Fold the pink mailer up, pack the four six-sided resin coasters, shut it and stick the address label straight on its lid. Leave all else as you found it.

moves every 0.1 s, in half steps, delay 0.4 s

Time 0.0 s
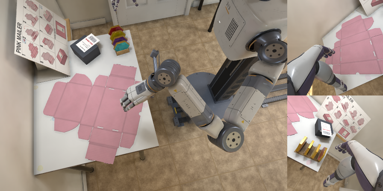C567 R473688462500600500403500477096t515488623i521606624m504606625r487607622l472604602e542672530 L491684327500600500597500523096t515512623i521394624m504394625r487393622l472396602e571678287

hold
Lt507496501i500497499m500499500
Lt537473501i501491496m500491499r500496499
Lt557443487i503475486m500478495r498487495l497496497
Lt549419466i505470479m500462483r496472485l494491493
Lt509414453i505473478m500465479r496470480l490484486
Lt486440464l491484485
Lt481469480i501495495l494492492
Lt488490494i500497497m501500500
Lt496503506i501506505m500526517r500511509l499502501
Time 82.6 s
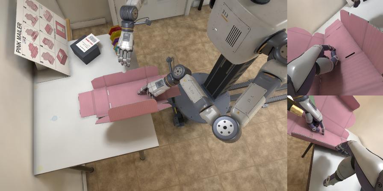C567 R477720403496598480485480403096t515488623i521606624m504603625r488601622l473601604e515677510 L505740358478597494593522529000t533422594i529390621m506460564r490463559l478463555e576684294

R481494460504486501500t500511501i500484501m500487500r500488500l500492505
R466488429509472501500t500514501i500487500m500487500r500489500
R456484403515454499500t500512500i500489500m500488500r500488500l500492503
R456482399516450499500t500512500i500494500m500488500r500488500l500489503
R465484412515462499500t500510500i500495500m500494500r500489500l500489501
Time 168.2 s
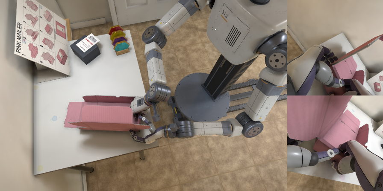C567 R493732325512599494401512498006t515549619i521570624m504570624r488571621l472573609e510693411 L487719307420516557553475581060t512500624i521426625m504425626r488425622l472405607e619725310

R501502502485500501500t503507498i500492499m500497500 Lm501499497
R501504502479500500500t502504499i500493499m500498500e490516535
R499506504477498501500t502503499i499491497l500499500 Lm499498498
R501506502484498501500t501502500i500492498 Lm498499500
R501504502t501501500i500494498l500499500 Lm498500501
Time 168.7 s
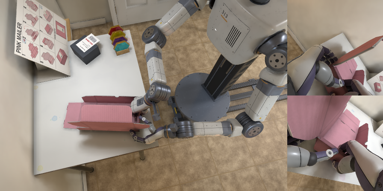C567 R493731324512599491401511498005t515548620i521568624m504568624r488567621l472570609e510693412 L487719306420516557553475581058t512500624i520426625m505427625r488425622l472405607e619725310

Ri500495499m501500500l501499500 Li501501500m499501502
Rt500503499i500496499 Li501502500m501502502
Rt500502499l500499500 Lm502503502
Rm499501500 Li500501500m502504501
Rt500502500
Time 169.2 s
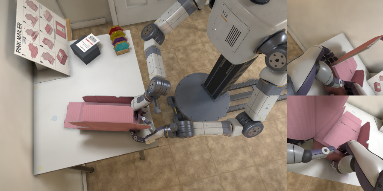C567 R493732325511597478401510495006t516545622i521567624m504567624r488567621l472569609e508697419 L487719307420516557553475581060t512500624i521425625m503425624r488425622l472405607e619725310

Rt500502500i500497500 Li500499500m500503499
Lm499502497
Ri500497499m500499500l500499500 Lm498499497
Rt500503499i500496499r500501501 Lm498498497
Ri500497499 Lm498498499
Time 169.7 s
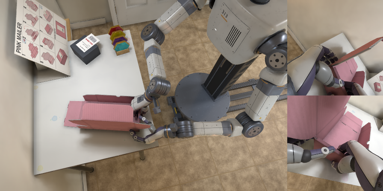C567 R493732325511597478401510495008t516544622i521566624m504568624r488567621l472568609e508697419 L487719306420516557553475581058t512500624i521427625m505427627r488425622l472405607e619725310

Lm499498501
Rr500499500 L498500501501498502500i499501500m501500502
L491502505501494504500m502501501
L486506509500492506500m501502501
Rr500499500 L489516510495496504500i499502501m501502501
